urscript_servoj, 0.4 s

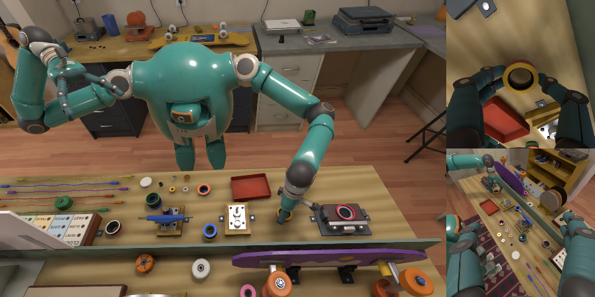R joints 44 74 56 142 -59 97 -65, 278 -239 1214, 61 59 -53, 74 -67 10, 126, tips 0 -75 146, 12 74 147, -12 74 147. L joints 65 62 -42 94 -105 95 1, 514 295 843, 0 0 -100, 77 -64 0, 46, tips 0 33 145, 12 -30 146, -12 -30 146. Torso joints 444. Base. Camera 808 72 1543, -67 5 -74, 12 99 -4
servoj([0.7669, 1.2902, 0.9754, 2.4870, -1.0318, 1.6924, -1.1276]) # right
rq_move(0) # right
set_thumb([0.000, -0.075, 0.146]) # right
set_index([0.012, 0.074, 0.147]) # right
set_middle([-0.012, 0.074, 0.147]) # right
servoj([1.1294, 1.0815, -0.7377, 1.6449, -1.8391, 1.6556, 0.0164]) # left
rq_move(162) # left
set_thumb([0.000, 0.033, 0.145]) # left
set_index([0.012, -0.030, 0.146]) # left
set_middle([-0.012, -0.030, 0.146]) # left
set_torso([0.444])
set_base([0.000, 0.000, 0.0000])

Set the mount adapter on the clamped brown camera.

servoj([0.7645, 1.2862, 0.9745, 2.4878, -1.0339, 1.6940, -1.1295]) # right
servoj([0.9660, 1.2232, -0.5311, 1.7779, -1.8649, 1.5320, 0.5995]) # left
rq_move(192) # left
set_thumb([0.000, 0.017, 0.142]) # left
set_index([0.012, -0.017, 0.143]) # left
set_middle([-0.012, -0.017, 0.143]) # left
